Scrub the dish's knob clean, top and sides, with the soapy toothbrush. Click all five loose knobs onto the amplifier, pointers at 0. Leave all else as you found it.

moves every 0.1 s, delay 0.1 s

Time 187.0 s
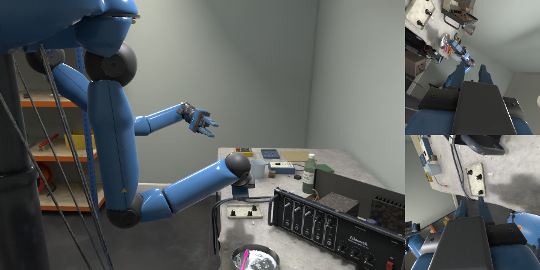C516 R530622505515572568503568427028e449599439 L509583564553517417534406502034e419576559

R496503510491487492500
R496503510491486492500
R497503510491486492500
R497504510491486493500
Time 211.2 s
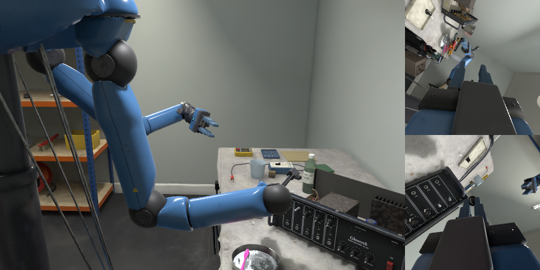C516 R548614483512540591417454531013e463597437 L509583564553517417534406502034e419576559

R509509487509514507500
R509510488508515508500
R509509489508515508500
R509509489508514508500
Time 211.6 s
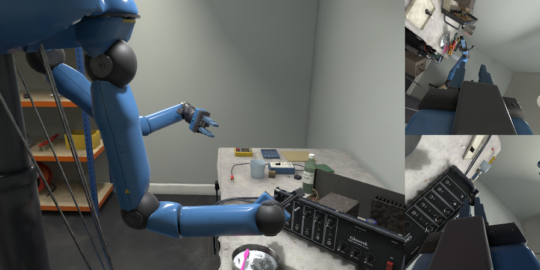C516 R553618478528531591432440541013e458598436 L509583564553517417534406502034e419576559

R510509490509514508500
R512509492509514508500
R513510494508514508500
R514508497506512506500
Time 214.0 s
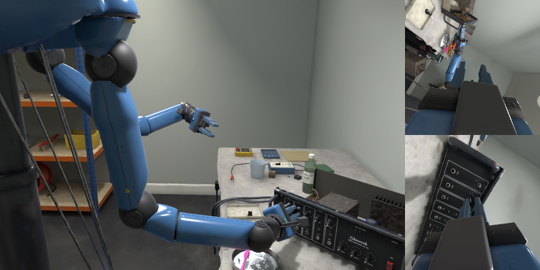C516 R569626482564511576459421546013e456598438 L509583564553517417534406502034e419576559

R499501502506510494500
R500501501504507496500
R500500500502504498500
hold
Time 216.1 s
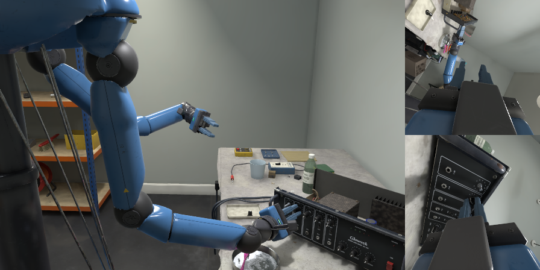C516 R572626484575500566460421545013e453599439 L510583564553517417534406502034e419576559

R496500498500500500508
R496500498500500500500
hold
hold
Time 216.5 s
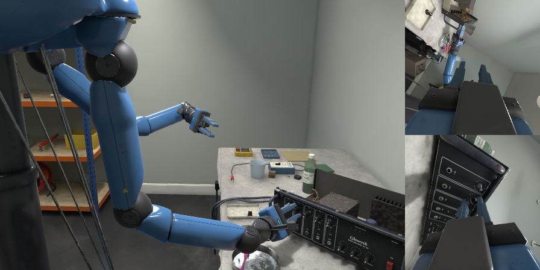C516 R571626484575500566460421546023e452599438 L509583564553517417534406502034e419576559

hold
R497500497500501500500
R491500491500502500500
R481498489497500499507
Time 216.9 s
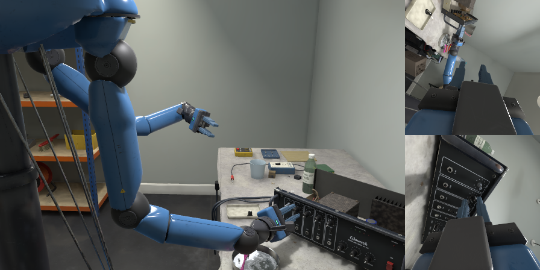C516 R570627482575500566460421546021e451599438 L509583564553517417534406502034e419576559

R470495494493495498500
R468492501490491497500
R473492507488489497500
R478493511487488498500
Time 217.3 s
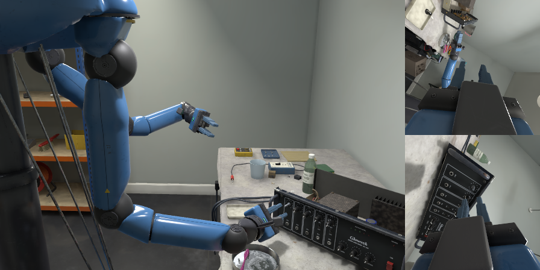C516 R558624481570506572453428551023e441599438 L509583564553517417534406502034e419576559

R481494513487487498500
R482495514488487499500
R482495515488488499500
R483496516487488499500
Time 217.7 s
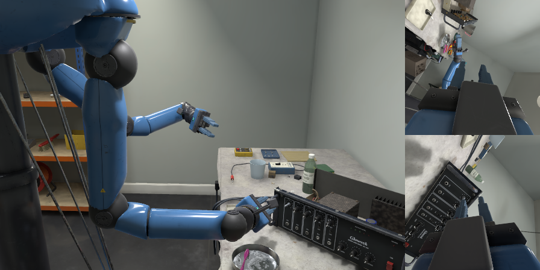C516 R550622486557518580443438554028e437598438 L509583564553517417534406502034e419576559

R485496517486488499500
R487497517486488500500
R488498517487489500500
R490499518487489500500
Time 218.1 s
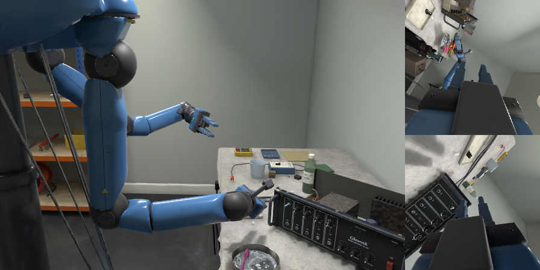C516 R542620494541537584431452554028e438599437 L509583564553517417534406502034e419576559

R491500518486489500500
R493500518485490500500
R494502519485491500500
R496503519485491500500
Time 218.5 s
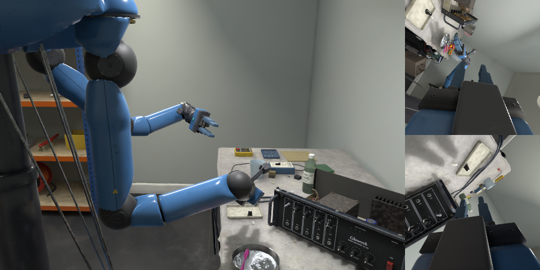C516 R539621502528555579423465552028e444599437 L509583564553517417534406502034e419576559

R498504519485491501500
R500506519484493502500
R501507518483494502500
R502507517483495502500
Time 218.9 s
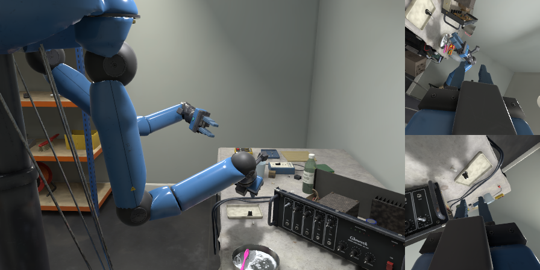C516 R538623510519573566417476550028e454599441 L509583564553517417534406502034e419576559

R503508516483497502500
R504509515483498502500
R504509513482499502500
R504509511482500503500
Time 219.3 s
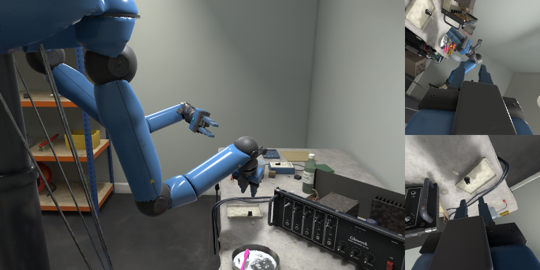C516 R539627517514588545415487551028e464596449 L509583564553517417534406502034e419576559

R504510509483501503500
R504511508483502504500
R503512507483502504500
R502513505484501505500
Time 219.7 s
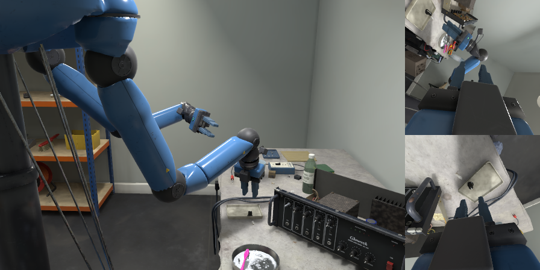C516 R541631521510597523416496554028e474592459 L509583564553517417534406502034e419576559

R501515503486501506500
R500514501490501506500
R499511500495500505500
R499506499498500503500
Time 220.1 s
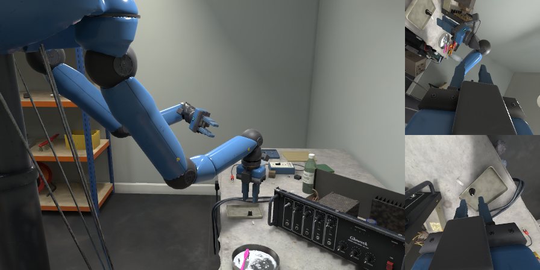C516 R541638523502600502417501556028e481586468 L509583564553517417534406502034e419576559

R499502499
hold
hold
hold
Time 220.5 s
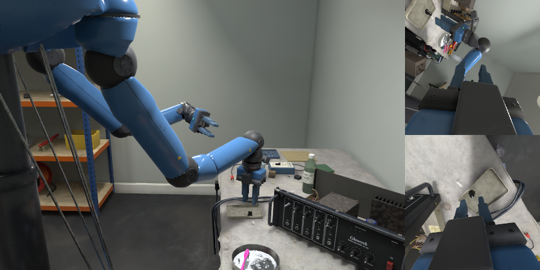C516 R541639523500600500417500556028e482586469 L509583564553517417534406502034e419576559

hold
R500509500
R500519500500499500500
R501521500
R501519500
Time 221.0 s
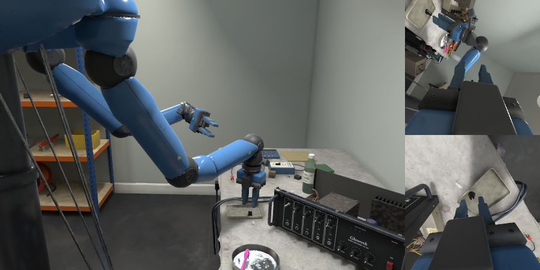C516 R541644523500600500417500556028e482586469 L509583564553517417534406502034e419576559

R500514500
R499509500
R500505500
hold
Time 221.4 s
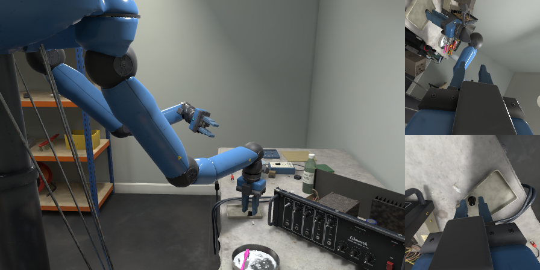C516 R541650523500600500417500555028e482585470 L509583564553517417534406502034e419576559

R500499500
R500499500500500500472
hold
hold
hold
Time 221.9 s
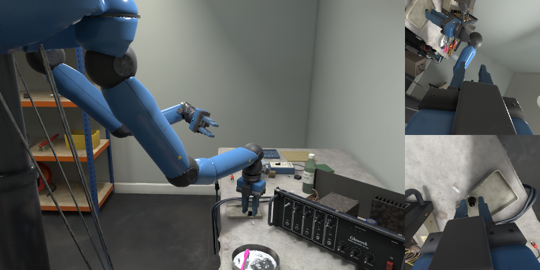C516 R541651523500600500417500555028e482585470 L509583564553517417534406502034e419576559

hold
hold
R499498500
R499488500
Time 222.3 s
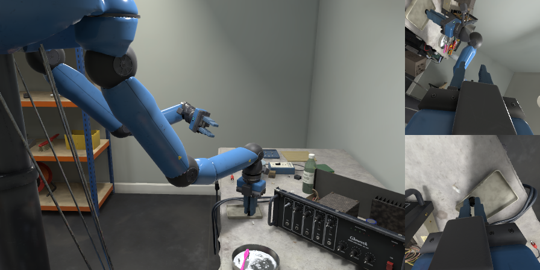C516 R541651523500600500417500555013e482585470 L509583564553517417534406502034e419576559

R500478500501500498500
R502480501505500493500
R502486501510499489500
R501485500511495489500
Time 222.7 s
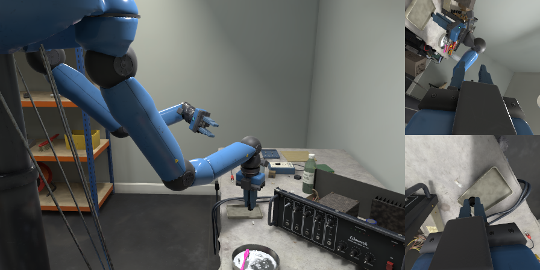C516 R542643523507600505417503555013e480587468 L509583564553517417534406502034e419576559

R499481497511491491500
R497482494510487493500
R495487493508485494500
R495490493507484494500
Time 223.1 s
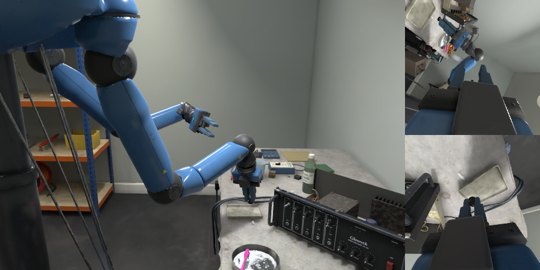C516 R541637522516596522411505545013e471593458 L509583564553517417534406502034e419576559

R496491493506484493500
R496491492505484493500
R495492491505484493500
R495492491506485493500
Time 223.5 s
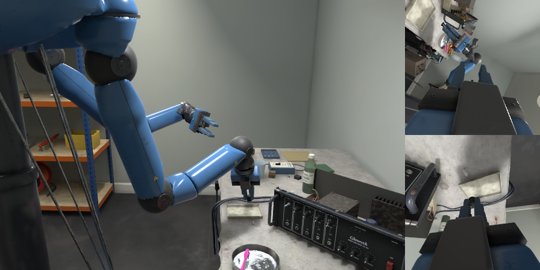C516 R539632518519591537403513519013e465596452 L509583564553517417534406502034e419576559

R495492490505485492500
R495492489505485491500
R495493488505485490500
R495493487505486490500
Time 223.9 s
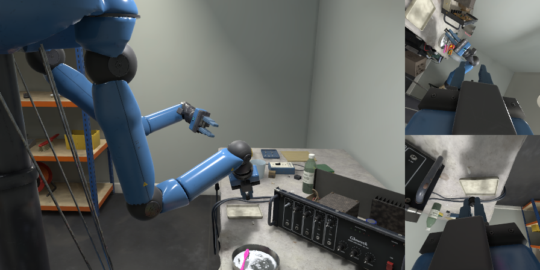C516 R537628513521585549403525498013e459598446 L509583564553517417534406502034e419576559

R495493487504486489500
R496493486504486488500
R496494485504487488500
R497494485504488487500
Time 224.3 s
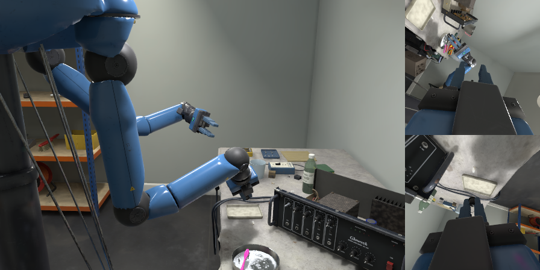C516 R535626508523578558410539482013e452599440 L509583564553517417534406502034e419576559

R498494485503488487500
R499495484503489486500
R499496483503489485500
R501497483502490485500
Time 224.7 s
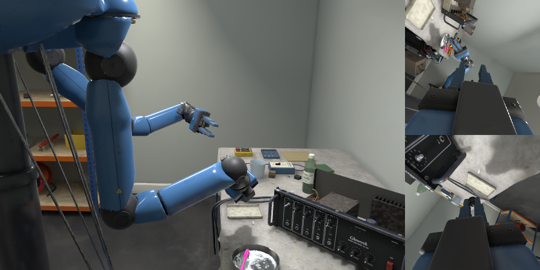C516 R534623500527569568427560468013e445599437 L509583564553517417534406502034e419576559

R503498483502491484500
R504498483502492484500
R505499484502493483500
R507500485501493483500
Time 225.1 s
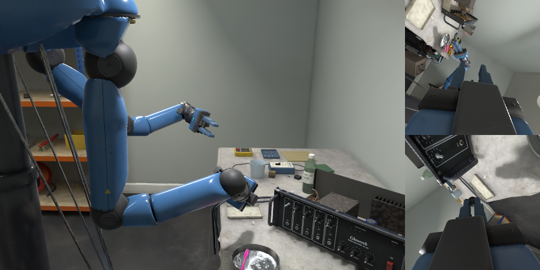C516 R536622493533559574448577462013e439599436 L509583564553517417534406502034e419576559

R508500485500494483500
R509500486500495482500
R510501487500495482500
R511502488499496482500
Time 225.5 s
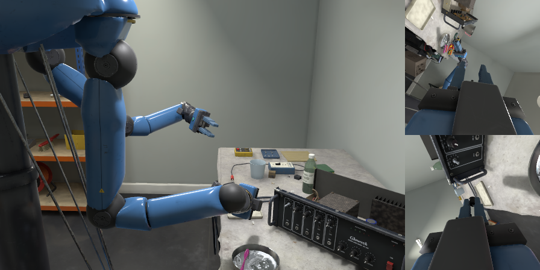C516 R540622486540548578474588460013e436598437 L509583564553517417534406502034e419576559

R511502489499496482500
R512502490499496482500
R513502491498497482500
R513502493497498482500
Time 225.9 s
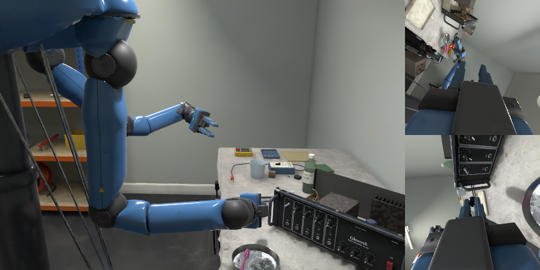C516 R545623482547536580502591458013e437598438 L509583564553517417534406502034e419576559

R512502494497498482500
R513502495497497482500
R515502497497498483500
R517502501497498486500
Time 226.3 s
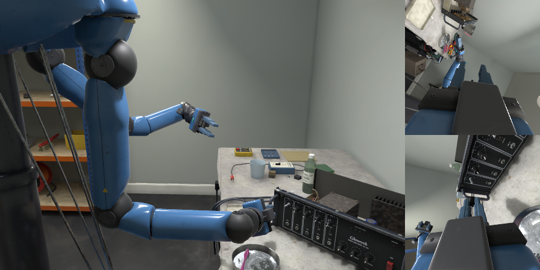C516 R551624479553525581528585455013e440599438 L509583564553517417534406502034e419576559

R517502505497497490500
R514500507499497494500
R508500507500498498500
R503500504
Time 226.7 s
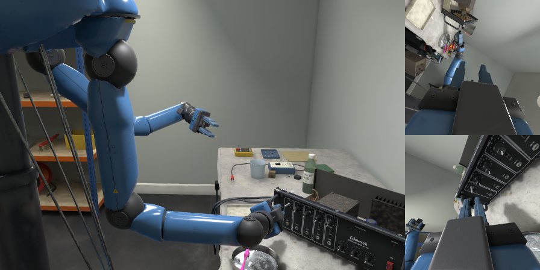C516 R557625481553520582540579455013e448599438 L509583564553517417534406502034e419576559

hold
hold
hold
R506501507
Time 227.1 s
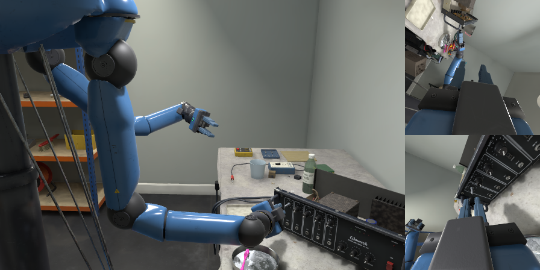C516 R558625482552520583541579455013e449599438 L509583564553517417534406502034e419576559

R511502514
R511501513
R509501508
R506500505
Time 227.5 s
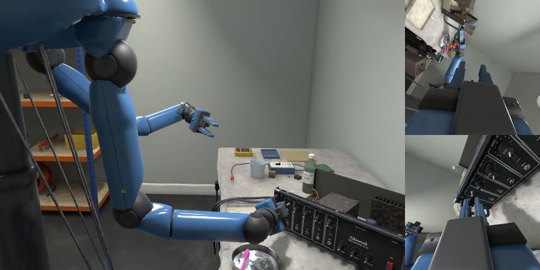C516 R562625487552520583541579455013e452599438 L509583564553517417534406502034e419576559

R503500503
R501500502
R500501502
R499501503
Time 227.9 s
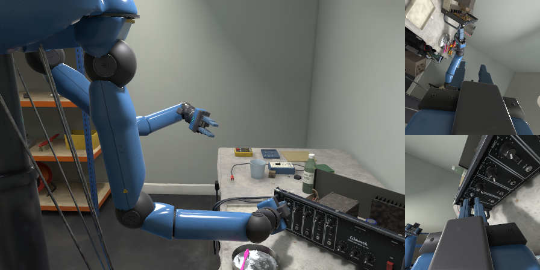C516 R563626488552520583541579455013e454599438 L509583563553517417534406502034e419576559

R499502504500501500500
R498501503503506496500
R497501503506511493500
R498501503507513492500
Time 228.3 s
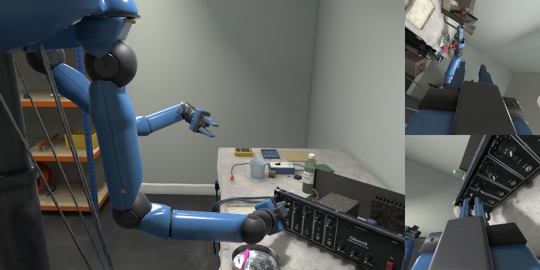C516 R563626489557517580541579454013e452599438 L509583564553517417534406502034e419576559

R498501503507512492500
R499500502506510494500
R499500501504507496500
hold
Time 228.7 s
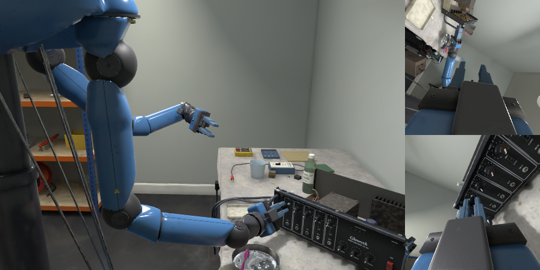C516 R563626490574501568540580455013e446599438 L509583564553517417534406502034e419576559

hold
R499500501500500500500
hold
hold
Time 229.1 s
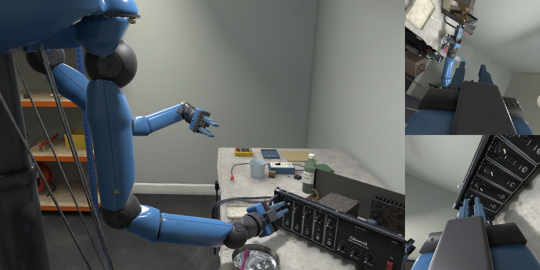C516 R563627490575500566540580455013e445599438 L509583564553517417534406502034e419576559

R503499503
R506499506
R507499507
R507500507
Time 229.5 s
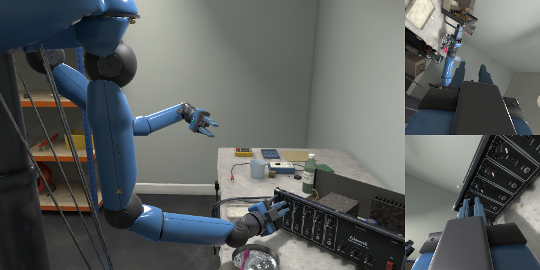C516 R564627491575500566540580455013e447599438 L509583564553517417534406502034e419576559

R507500507
R510499509
R510499509
hold
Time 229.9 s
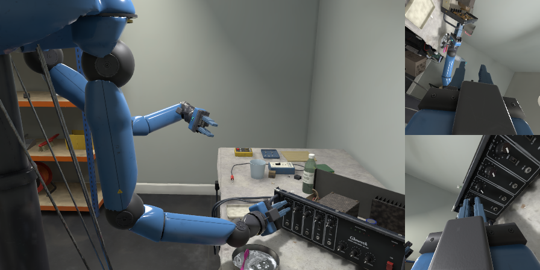C516 R565627492575500566540580455013e448599438 L509583563552517417534406502034e419576559

R506499505
R502499502
R499499500
R497499499
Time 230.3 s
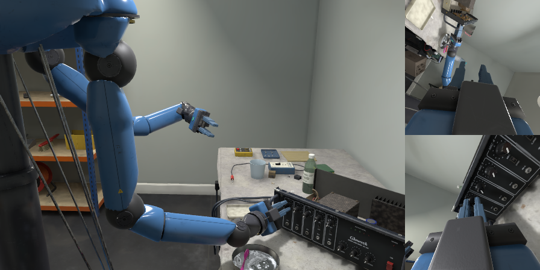C516 R565627492575500566540580455013e448599438 L509583564553517417534406502034e419576559

R497499499
hold
hold
R497499499500500499510
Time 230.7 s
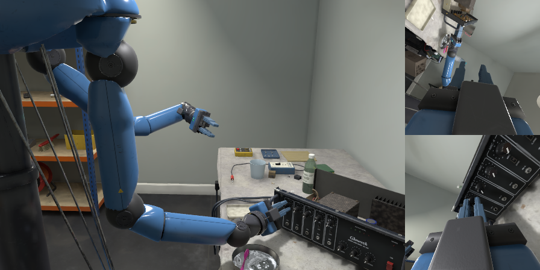C516 R565627492575500566540580455013e447599438 L509583564553517417534406502034e419576559

R497499499500500499508
hold
hold
R494500495500500501500
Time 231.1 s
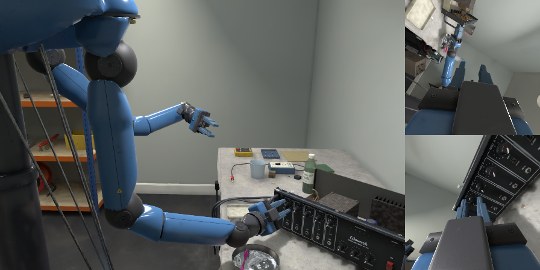C516 R564626491575500566541579454023e447599438 L509583564553517417534406502034e419576559

R486500489
R480497488499503503500
R478492492499507508500
R480489497499508510495
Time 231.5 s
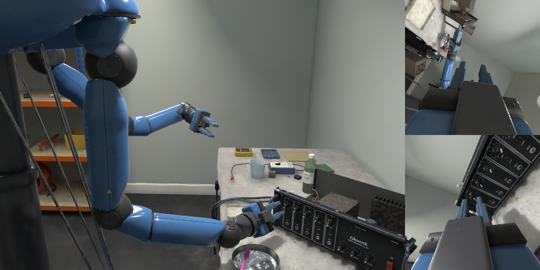C516 R559626487576502565538580453021e440599437 L509583564553517417534406502034e419576559

R486490500499507509500
R492493501499506507500
R495495502499505506500
R496495502500504505500
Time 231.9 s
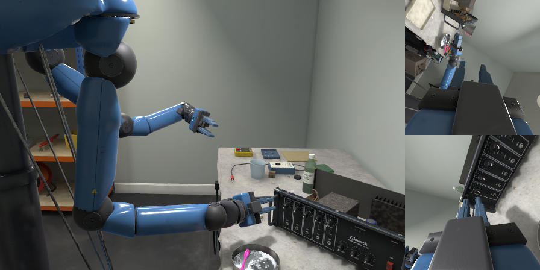C516 R552622487582515555520583448016e429597433 L509583564553517417534406502034e419576559

R496495502500504504500
R495496501500504504500
R495496502500503504500
R496496502499503504500
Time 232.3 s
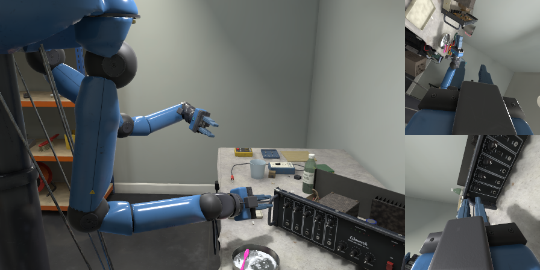C516 R550620488584521550511584447016e427597431 L509583564553517417534406502034e419576559

R496497502499503504500
R496497503500503504500
R495495503500504504500
R494494504499504505500
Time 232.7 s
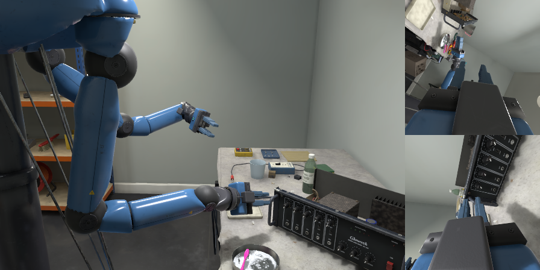C516 R549618489585526546504584445016e426596429 L509583564553517417534406502034e419576559

R493494504499505506500
R491493506499507508500
R489491509498509511500
R488489511498511513500
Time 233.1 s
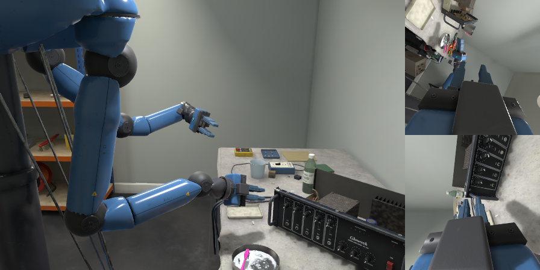C516 R545616491585537538490582444016e427596426 L509583564553517417534406502034e419576559

R486489513498512513500
R486491515498512513500
R486494516499511514500
R486497517498511515500
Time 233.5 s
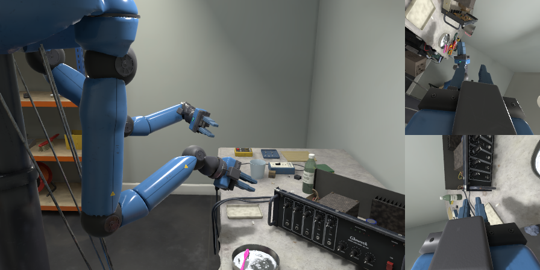C516 R539611497581554521464576446016e436598427 L509583564553517417534406502034e419576559

R486499519498512515500
R487501519498512514500
R488504519498511514500
R489507520498511515500
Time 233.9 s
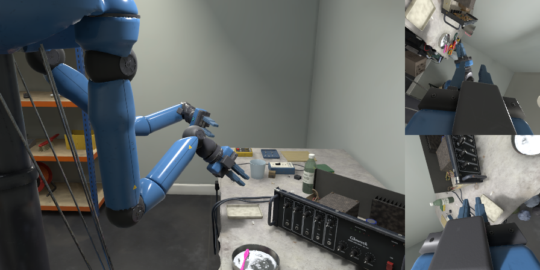C516 R533611506570571506440564452016e447599439 L509583564553517417534406502034e419576559

R490509520498512515500
R490511519498511514500
R491514519498511514500
R491516519498512514500
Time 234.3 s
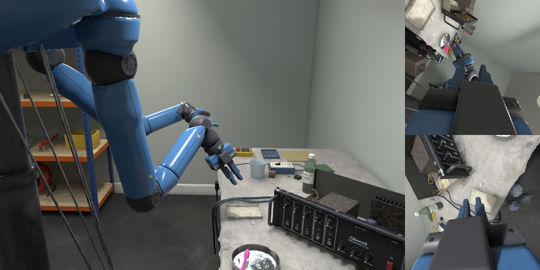C516 R528615514553584492420547463016e457597454 L509583564553517417534406502034e419576559

R492517518498511514500
R493518518498511514500
R494519517498512514500
R494519515499511514500
